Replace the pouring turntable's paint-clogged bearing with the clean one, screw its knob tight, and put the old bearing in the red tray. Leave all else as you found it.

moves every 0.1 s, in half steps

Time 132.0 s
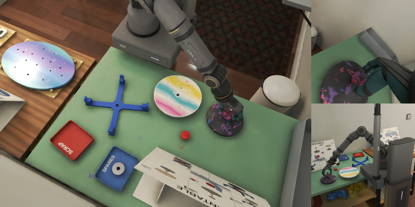C561 R576696348500600500586501449037t513514604i518563605m503563605e500603396

R497446499t502521495i500485497
R497436499t502522495
R497430499t502524494i499483496m501491498
R498434501t502527492i499482495m501490497
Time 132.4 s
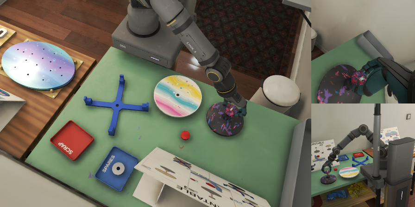C561 R576687348500600500586501449036t513514604i518563605m503563605e497599398

R498444501
R500462500
hold
R499492498
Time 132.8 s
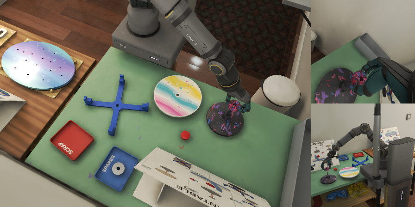C561 R576679348500600500586501449036t512514604i519563605m503563605e496597400

R497496499
hold
hold
R490494499
R479488497499502498500
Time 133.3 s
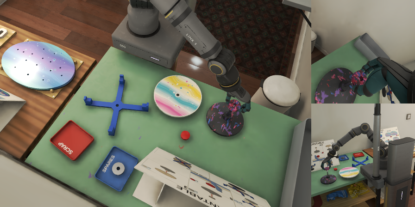C561 R576679348500600500586501449036t512514604i519563605m503563605e495597400

R452482493499506498500
R426482490500512500500
R392486483500516500500
R370492479500520500500
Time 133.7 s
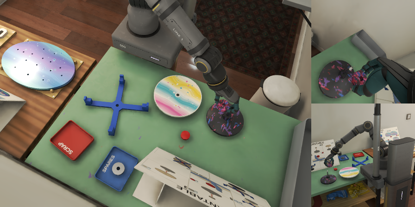C561 R562676346500600500582500443036t512514604i519563605m503563605e489593404

R353498476500522500500
R349500476501524502500e421488536
R349500476501524502500
R350500478500524500500
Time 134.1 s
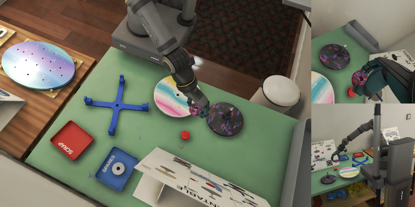C561 R537676342500600500573500432036t512514604i519563605m503563605e475591410

R350500478500522500500
R352500477500522500500
R351500475501524502500
R351500475500524500500
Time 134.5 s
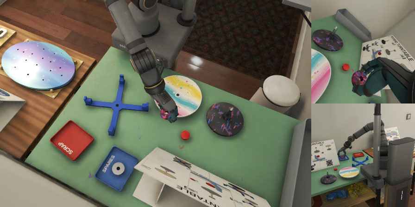C561 R511677338500600500563500423036t512514604i519563605m503563605e463591417

R349500476500524500500
R350500478500522500500t503527492
R350500478501524502500
R352500477501524502500
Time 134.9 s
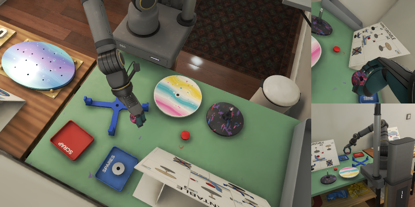C561 R485677334500600500552500415036t513514604i519563605m503563605e453595423

R351500475500524500500
R351500475500522500500
R349500476500524500500
R350500478500524500500
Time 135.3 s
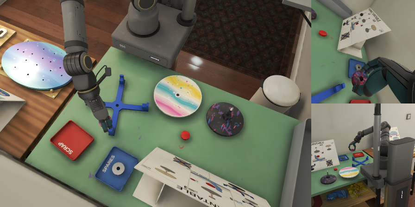C561 R459677330500600500539500408036t513514604i519563605m503563605e446600425

R355502477498524501500
R360510478498524501500
R377530482499524503500e472548487
R396550485501524502500e474552483
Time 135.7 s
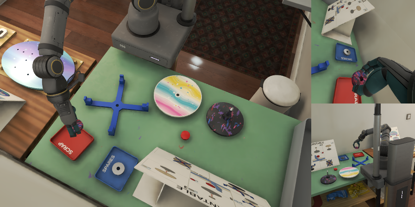C561 R436680326500600500526500403036t513514604i519563605m503563605e441608424

R423572489500522500500e479550480
R444580489498520501500e487544477
R467572493498516501500
R479552495
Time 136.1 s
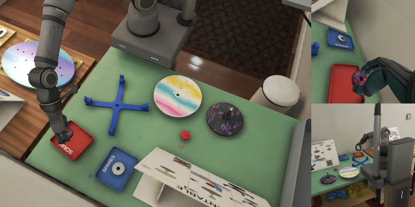C561 R426693325500600500515500401036t513514604i519563605m503563605e438616421

R489528498500506500500
hold
hold
hold
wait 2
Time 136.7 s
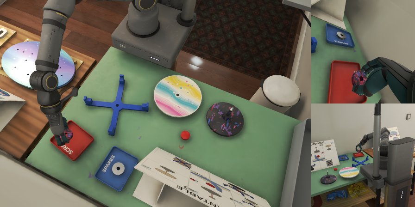C561 R425695325500600500513500401036t513514604i519563605m503563605e437618420

R503498501
hold
Rt504527492i498482495
hold
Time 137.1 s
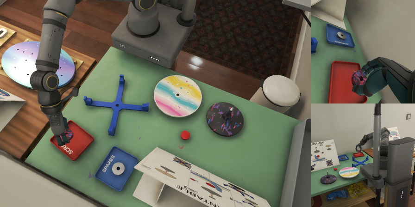C561 R425695325500600500513500401036t513514604i518563605m503563605e437618420

hold
R503516498
R505534497
R507554496
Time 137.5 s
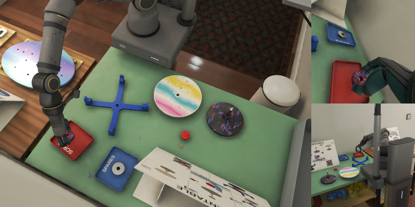C561 R426699324500600500513500401036t515514604i517563605m503562605e437619419

R507558496
R504550499t501527492
R503534498498500501500
hold
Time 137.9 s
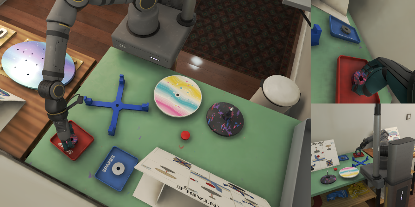C561 R427707324500600500513500401036t514514604i517563605m503562605e437624417

R500506500
Rt500527492
hold
hold
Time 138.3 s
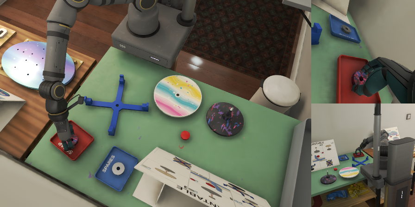C561 R427708324500600499513499401036t514514604i517563605m503563605e437624417

Rt500514498i500491499m500495499
Rt501500500i500500501m500499500
Rt501499500i500501500m500501500
Rt501499500i500502500m500502500
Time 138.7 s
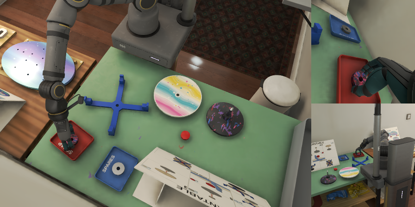C561 R427707324500600499513499401040t514511604i517564605m503563605e436624417

Rt500499500i500503500m500503500
Rt500499500i500503500m500503500
Rt500492500i500509500m500508500
Rt499492500i500511500
Ri500511499m500506500
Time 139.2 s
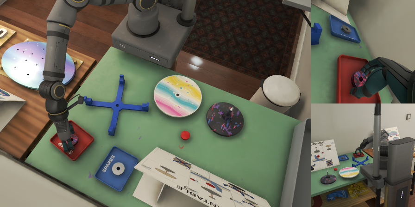C561 R427708324500600499513499401053t514506605i517572606m503570605e437624417

Rt499498500i500506499m501504500
Rt499501500i500498500m501504500
Rt499502500
R500494500m500501500
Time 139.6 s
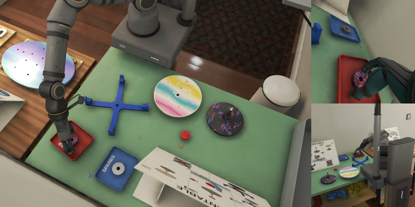C561 R427708324500600499513499401058t513504605i517576605m504574605e437624417

R500486500t500507500i500496500m500497500
R502470499t501515499i500491500m500494500
R507450496t501522497i500487499m500491499
R519432489t500496500i500502500m500501500
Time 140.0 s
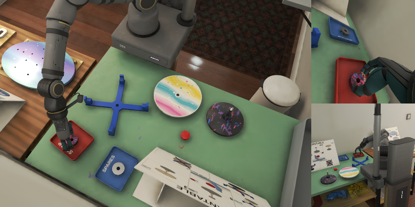C561 R427703324500600499513499401038t513517604i517566605m504569605e437621417

R536420478500498500500
R559422465
R580434451
R601454442502498499500
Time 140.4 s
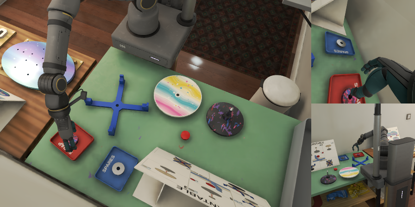C561 R436690318500600499514499401053t513507605i517572605m504572605e442613415

R612474434500496500500
R614494433
R611510433
R601524439500498500500
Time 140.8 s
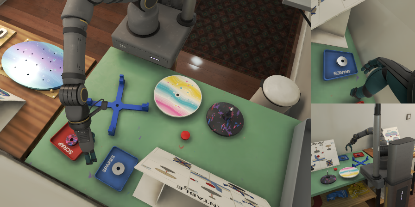C561 R455688307500600500516500401054t513506605i517572605m504573605e453611405

R588536448
R568538461500498500500
R547532473
R526520485
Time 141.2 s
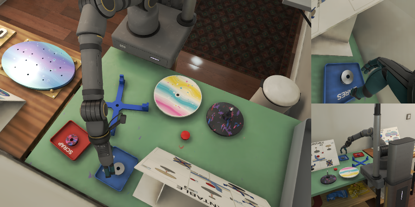C561 R468694299500600500517500401054t513506605i517572605m504573605e460616396

R510510493
hold
R500500500
hold
hold
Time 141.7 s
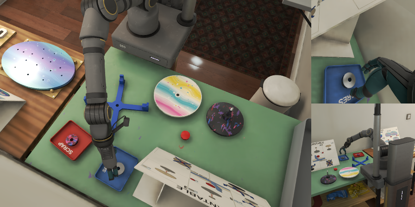C561 R470696298500600500517500401054t513506605i517572605m504573605e461617395

R504508499t500497500i500503500m500503500
R509518499
R515536497
R515546497
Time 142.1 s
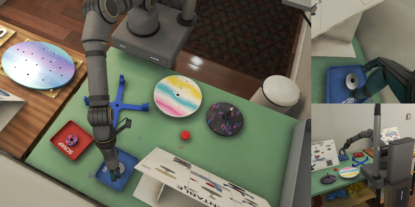C561 R472700298500600500517500401059t513504605i517575605m504575605e462619394

R509548499
R504542499
R500530500
R498520501
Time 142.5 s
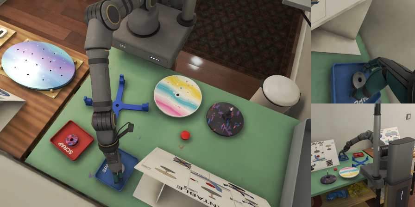C561 R473707297500600500517500401059t513504605i517575605m504575605e463623392

hold
R498504501
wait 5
Rm499500501
R498500501
hold
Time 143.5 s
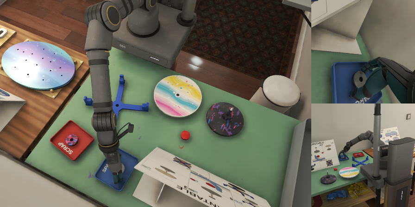C561 R473707297500600500517500401059t513504605i517575605m503575606e463623392

hold
Rt500505500i500495500m500495500
hold
Ri500495500
R498500501t500504500i500495500m500495500
